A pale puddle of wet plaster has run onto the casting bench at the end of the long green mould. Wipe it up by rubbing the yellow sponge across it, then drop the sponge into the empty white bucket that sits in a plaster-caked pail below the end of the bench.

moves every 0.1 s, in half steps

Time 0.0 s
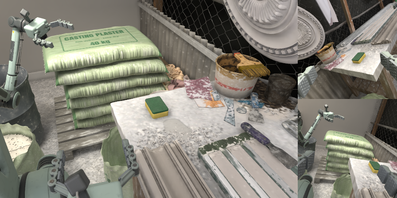C536 R474592332476507597597500524116e439656260 L417585471590507457457525413116e342656461

hold
L517510494499496503500
L544526485498490507500
L567542480496486512500
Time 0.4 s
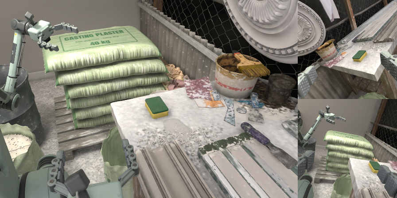C536 R474592332476507597597500524116e439656260 L423589469592510461460522411116e341657460

L578550476495482516500
L584552474495480516500
L584552474497480516500
L584554474497480516500
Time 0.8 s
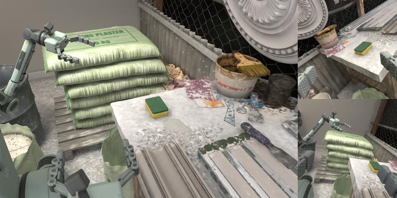C536 R474592332476507597597500524116e439656260 L442601463594521474471515405116e340658458

L583554472495480516500
L585552471495480516500
L585548469494478515500e533486529
L580544467496480514500e552490529
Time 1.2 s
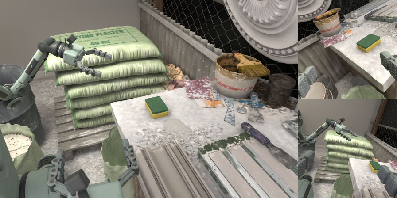C536 R474592332476507597597500524116e439656260 L461612456594532488485508401116e343655463

L573536467496482514500e567490530
L565530468495482516500e577490527
L557522468495482516500e586494517
L557520464495480516500e606496507
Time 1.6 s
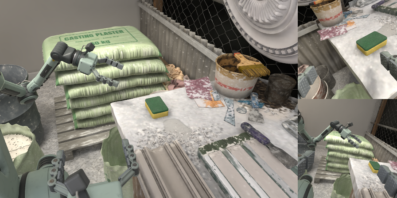C536 R474592332476507597597500524116e439656260 L475618449590543499498503400116e360653468

L565520455494476519500e631498494
L569516449494474521500e649492479
L567510443494474521500e650480470
L566508440492474522500e639454481
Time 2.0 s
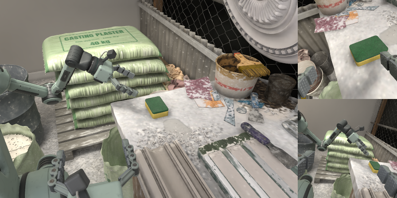C536 R474592332476507597597500524116e440656260 L490622437581557514518500402116e391651464

L566506440492474522500e625430489
L558504447494478521500e603424493
L547504457495482516500e578432493
L529504473497490509500e547456495
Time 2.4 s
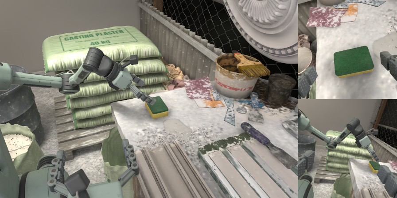C536 R474592332476507597597500524116e439656260 L502623426569568526534500406116e415635462

L511502490e516482499
L501502497498500501500e501498502
hold
hold
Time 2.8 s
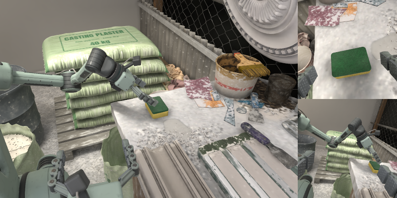C536 R474592332476507597597500524116e439656260 L503623426568568526535500406116e417633462

L505512503e492498509
L513530506e485494518
L519544506e481488525
L523552507e482480529
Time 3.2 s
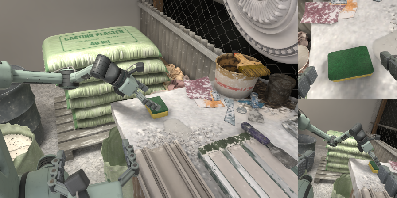C536 R474592332476507597597500524116e439656260 L506631427568569526535500406116e415632465

L521548506e486478526
L515538506e489488516
L509522503
L504510501
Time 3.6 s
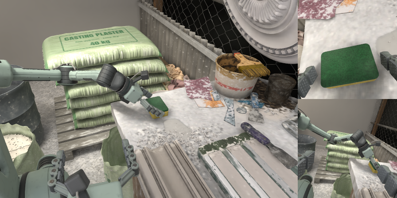C536 R474592332476507597597500524116e439656260 L509638428568569526535500406116e413629468

hold
hold
L500498500500500500460
L500500500500500500460
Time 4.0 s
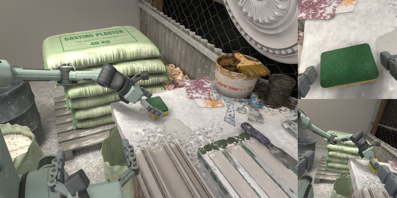C536 R474592332476507597597500524116e439656260 L509638428568569525535500406116e413629468

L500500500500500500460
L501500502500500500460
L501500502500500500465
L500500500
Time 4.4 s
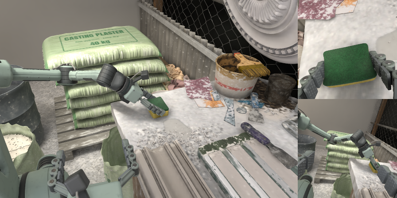C536 R474592332476507597597500524116e439656260 L509637428569568525535500406078e413629468

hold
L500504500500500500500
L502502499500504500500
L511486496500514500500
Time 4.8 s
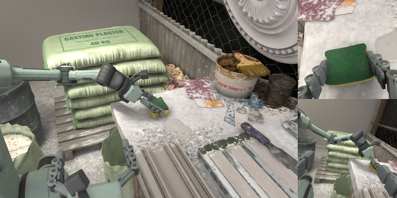C536 R474592332476507597597500524116e439656260 L510637427569568524532500405073e412629469

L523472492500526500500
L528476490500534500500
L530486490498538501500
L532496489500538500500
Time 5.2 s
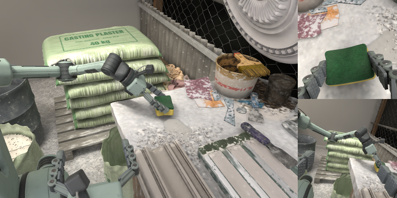C536 R474592332476507597597500524116e439656260 L516632425573568505507500400078e412625471

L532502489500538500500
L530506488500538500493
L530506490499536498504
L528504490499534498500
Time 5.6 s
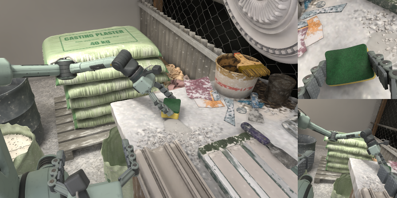C536 R474592332476507597597500524116e439656260 L523634423571568484478500402078e411624472

L524502490500530500500
L515500493500518500500
L504500499499506498504
L498502501500500500509
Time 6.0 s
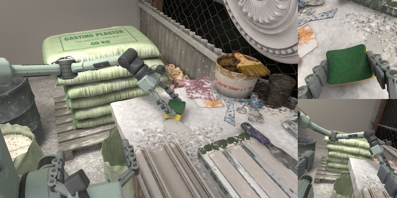C536 R474592332476507597597500524116e439656260 L526634422569568476467500406073e412623472

hold
hold
hold
hold
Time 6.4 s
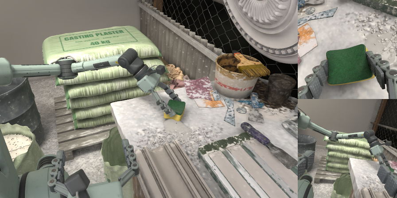C536 R474592332476507597597500524116e439656260 L525634422569569476468500405073e412623472

hold
hold
L493514485
L484528472
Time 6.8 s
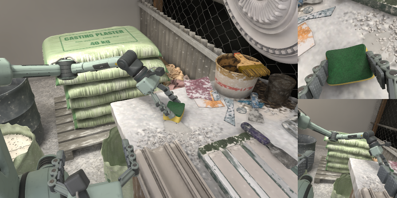C536 R474592332476507597597500524116e439656260 L524636419569568476468500405073e412624472

L478526459
L473520450
L469514445
L471512444
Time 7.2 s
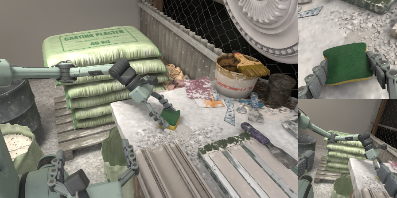C536 R474592332476507597597500524116e439656260 L519638409570568477468501405073e411627471

L485510448
L502508455
L524508465
L544508475
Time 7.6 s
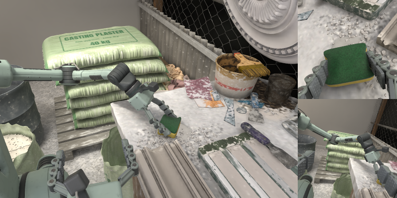C536 R474592332476507597597500524116e439656260 L521638401569568477468501405073e416628466

L556508477
L562508477
L563508479
L559508482
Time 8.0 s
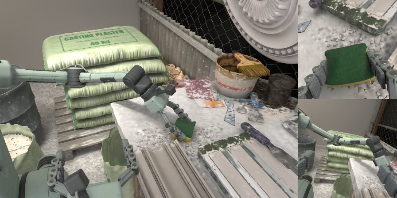C536 R474592332476507597597500524116e439656260 L534638396569569476468500405073e425626458

L543508490
L522508503
L498508524
L481508542
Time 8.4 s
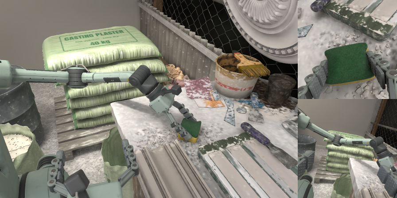C536 R474592331476507597597500524116e439656260 L536638398569568476467500406073e428624456

L468508555
L462508557
L460508558
L461508560
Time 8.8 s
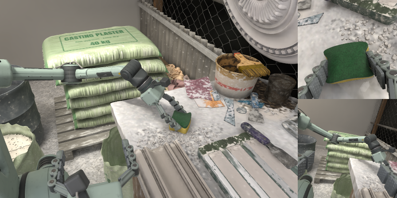C536 R474592331476507597597500524116e439656260 L528638410570568476467500405073e419626465

L465504558501500502500
L472498556
L482486554
L489472554
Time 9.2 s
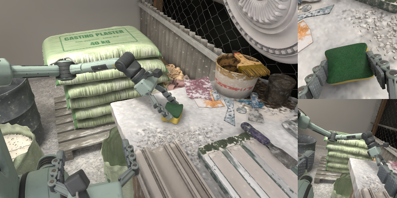C536 R474592332476507597597500524116e439656260 L523636422569568476467500405073e410625472

L493462555
L495460554
L496462552
L497466547
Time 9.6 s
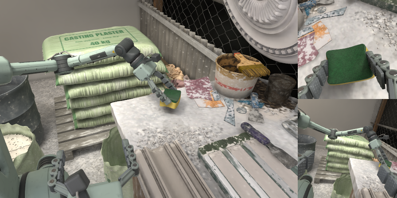C536 R474592332476507597597500524116e439656260 L522627433569568476467500405073e407620477

L497480528
L499492511
hold
hold
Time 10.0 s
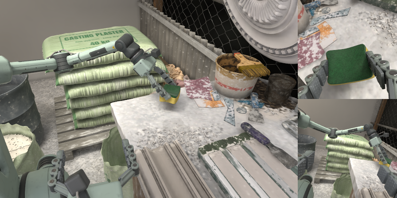C536 R474592332476507597597500524116e439656260 L522625436569568476467500405073e406618478

L499502534499490498500
L499504572501478497500
L498504596501472497500
L499502604501470497500
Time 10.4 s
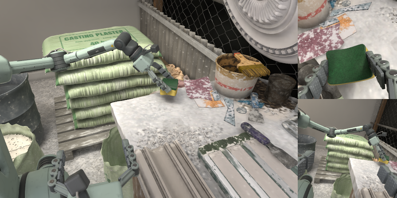C536 R474592332476507597597500524116e439656260 L521626449573567486481501402073e402618480

L497504609501468496500
L497506609501468496500
L498512608501468497500
L498518608501468497500
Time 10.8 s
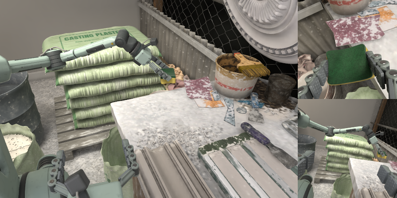C536 R474592332476507597597500524116e439656260 L521628477575565507508501400073e396618483

L497526604501468496500
L498534602503468495500
L497546598503470497500
L497554592501474497500
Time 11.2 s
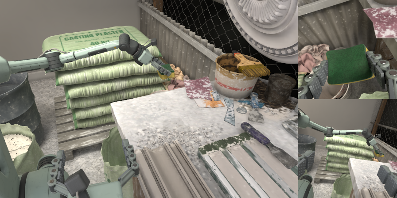C536 R474592332476507597597500524116e439656260 L521637499573563524531501405073e394620484

L498562587501476497500
L498568581501478497500
L498574577501478497500
L498576575501478497500
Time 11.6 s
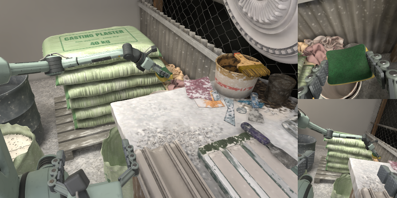C536 R474592332476507597597500524116e439656260 L520652518569562537546501411073e394624482

L497578573501478497500
L497578573501478497500
L501580571501476497500
L501582567501478497500
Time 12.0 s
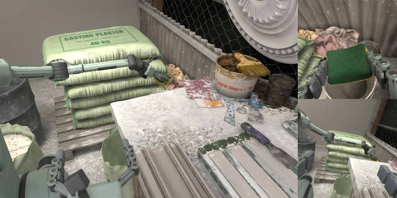C536 R474592332476507597597500524116e439656260 L520670534563561548561500421073e400628477

L506588549501486497500
L511592532501492497500
L513582519
L510564509
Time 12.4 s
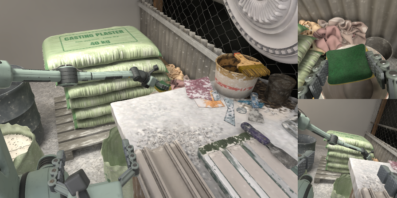C536 R474592332476507597597500524116e439656260 L522689541561560552565499424073e412630468

L507532502
L503510497
hold
hold
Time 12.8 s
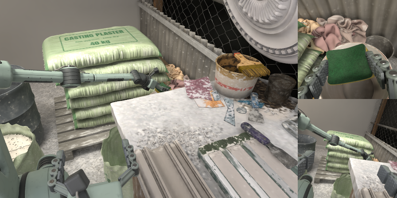C536 R474592332476507597597500524116e439656260 L522691541561560552565500424073e417629465

L502500499
hold
L502500499500500500540
L502498499500500500540
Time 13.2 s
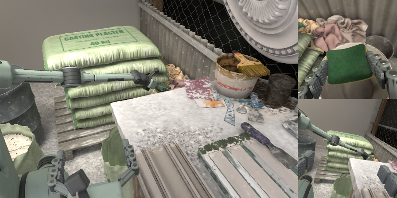C536 R474592332476507597597500524116e439656260 L522691541561560552565500424073e417629464

L500496500500500500540
L498496501500500500540
L500496500500500500540
L500492500
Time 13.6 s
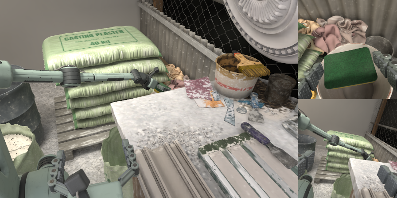C536 R474592332476507597597500524116e439656260 L522690541561560552565500424096e417629465

L494486496
L482484485499500503500
L470478472497502505500
L458470463495502504500
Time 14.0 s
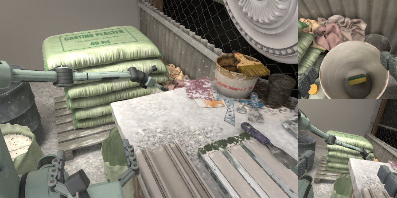C536 R474592332476507597597500524116e439656260 L517686537560562551565500424116e406632471

L451466460493500504500
L447466457494500506500
L452468459496500506500
L461474467495500504500
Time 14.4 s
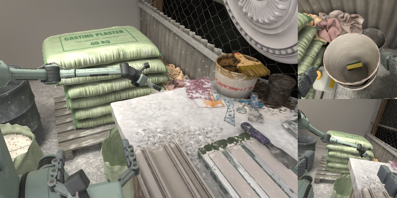C536 R474592332476507597597500524116e439656260 L506678528557566549565500424116e389634478

L475482477
L490492491499502503500
hold
hold
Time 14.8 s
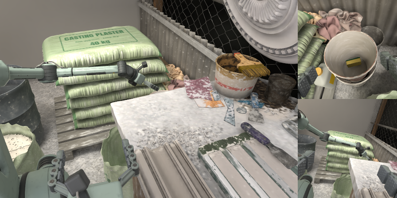C536 R474592332476507597597500524116e439656260 L504676526557567548565500424116e386633480

hold
hold
hold
hold
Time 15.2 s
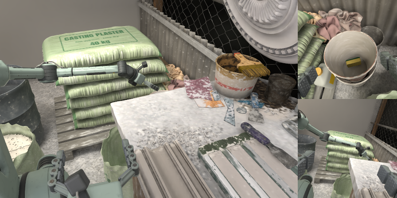C536 R474592332476507597597500524116e439656260 L504676526557567548565500424116e386633480

hold
hold
hold
hold
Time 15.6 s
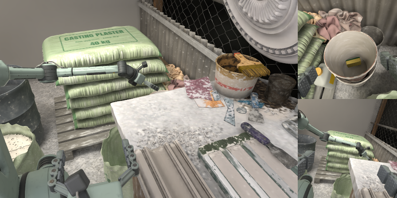C536 R474592332476507597597500524116e439656260 L504676526557567548565500424116e386633480

hold
hold
hold
hold
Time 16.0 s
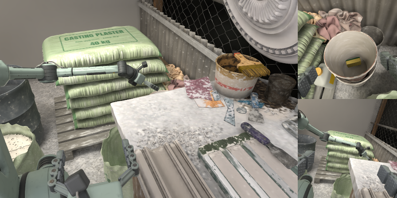C536 R474592332476507597597500524116e439656260 L504676526557567548565500424116e386633480

hold
